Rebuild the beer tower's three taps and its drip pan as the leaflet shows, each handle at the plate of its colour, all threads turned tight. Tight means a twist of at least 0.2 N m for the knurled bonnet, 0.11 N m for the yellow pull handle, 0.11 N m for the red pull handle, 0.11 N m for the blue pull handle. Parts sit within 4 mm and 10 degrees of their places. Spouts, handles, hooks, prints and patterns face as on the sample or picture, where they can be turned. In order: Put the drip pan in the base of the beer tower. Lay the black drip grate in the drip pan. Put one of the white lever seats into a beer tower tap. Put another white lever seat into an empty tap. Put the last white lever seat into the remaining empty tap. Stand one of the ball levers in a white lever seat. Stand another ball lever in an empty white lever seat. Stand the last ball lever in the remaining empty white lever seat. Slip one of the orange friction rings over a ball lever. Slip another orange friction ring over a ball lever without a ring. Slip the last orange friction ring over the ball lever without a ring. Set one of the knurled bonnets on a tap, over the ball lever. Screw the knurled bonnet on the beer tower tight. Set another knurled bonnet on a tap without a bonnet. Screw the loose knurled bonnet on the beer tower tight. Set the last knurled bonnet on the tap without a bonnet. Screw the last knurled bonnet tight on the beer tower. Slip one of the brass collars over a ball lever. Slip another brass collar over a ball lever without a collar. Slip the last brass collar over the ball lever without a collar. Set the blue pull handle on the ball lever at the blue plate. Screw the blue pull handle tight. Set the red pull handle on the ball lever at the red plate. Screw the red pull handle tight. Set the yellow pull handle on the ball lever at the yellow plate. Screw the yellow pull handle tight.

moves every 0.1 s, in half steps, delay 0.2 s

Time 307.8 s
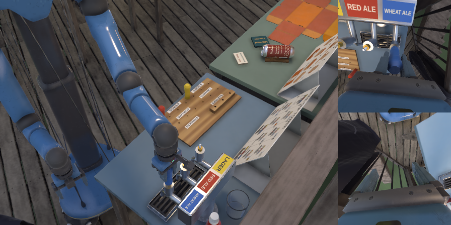C549 R400798409500600500584500554094e351761468 L497755399500600500428500430033e463711469

hold
L500500500500500500510
L500500500500500500508
hold
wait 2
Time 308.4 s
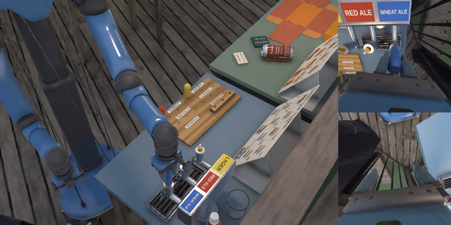C549 R400798409500600500584500554094e351761468 L497755399500600500421500438033e463711469

hold
L499498502500492500500
L499498502500450500500
L500498500501406498500
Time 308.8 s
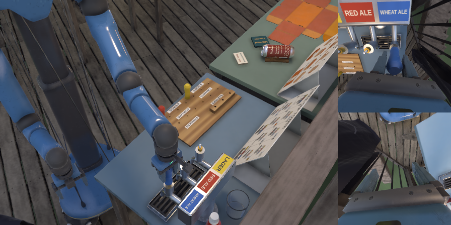C549 R400798409500600500584500554094e351761468 L497755398500600500421500438041e463711469

L500500500501386498500
L500500500498382499500
L499500502500380500500
L499498502500380500500
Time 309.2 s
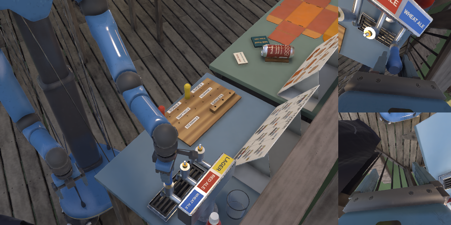C549 R400798409500600500584500554094e351761468 L497755399500600500469500405041e463711469

L500498500500382500500
L500500500500382500500
L500500500500382500500
L499500502500382500500
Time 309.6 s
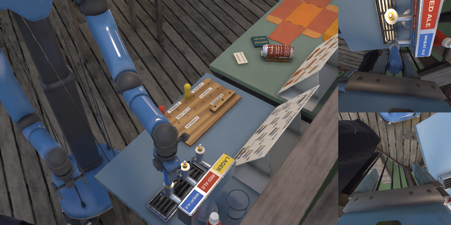C549 R400798409500600500584500554094e351761468 L497755399500600500565500424041e463712469

L499500502500382500500
L500498500500382500500
L500498500500380500500
L500498500500380500500
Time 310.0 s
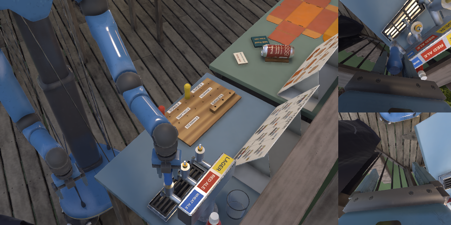C549 R400798409500600500584500554094e351761468 L497755399500600500600500503041e463712470

L499500502500382500500
L500500500500382500500
L500500500500382500500
L500498500500382500500
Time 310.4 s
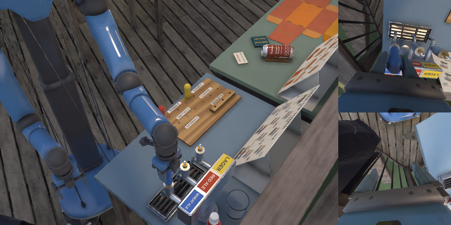C549 R400798409500600500584500554094e351761468 L497755399500600500560500580041e463712470

L499500502500382500500
L499500502500382500500
L500500500500382500500
L500498500500382500500
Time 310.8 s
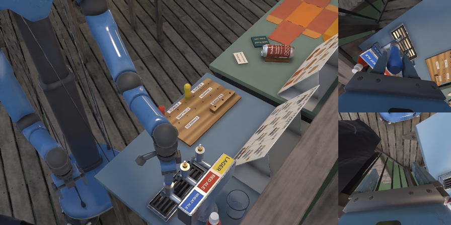C549 R400798409500600500584500554094e351761468 L497755399500600500474500597041e463711469

L500498500500382500500
L500500500500380500500
L500500500500380500500
L499498502501390498460
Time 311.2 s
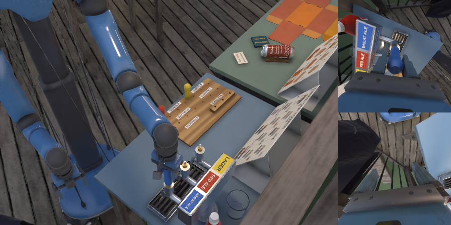C549 R400798409500600500584500554094e351761468 L497755399500600500408500540041e463711469

L499498502501432498500
L498500499500476500500
L500500500
hold
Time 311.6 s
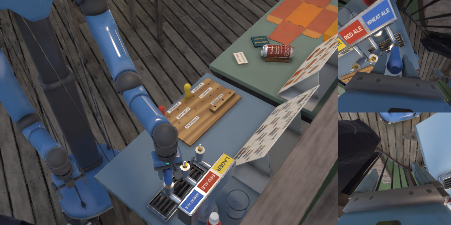C549 R400798409500600500584500554094e351761468 L497755399500600500403500477040e463711469

hold
L499498502500508500500
L499498502500550500500
L500498500500594500500
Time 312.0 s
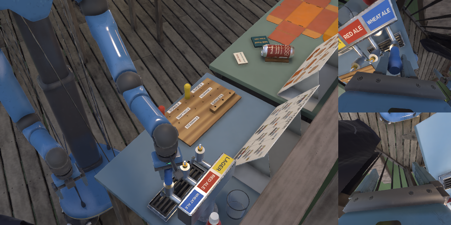C549 R400798409500600500584500554094e351761468 L497755399500600500403500477033e463711469

L500498500500614500500
L499498502500618500500
L499500502500620500500
L500500500500618500500
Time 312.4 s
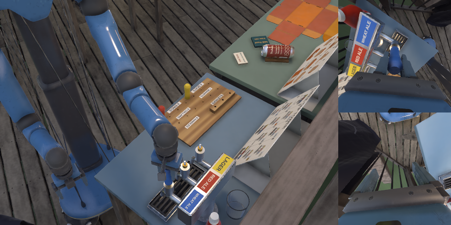C549 R400798409500600500584500554094e351761468 L497755399500600500411500545033e463711469

L500500500500618500500
L500498500500618500500
L499498502500618500500
L499498502500620500500
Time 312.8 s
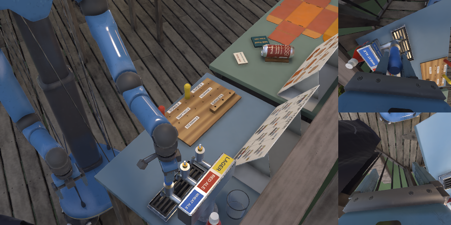C549 R400798409500600500584500554094e351761468 L497755399500600500480500598033e463712469

L500500500500620500500
L500500500502618501500
L500498500500618500500
L499498502500618500500
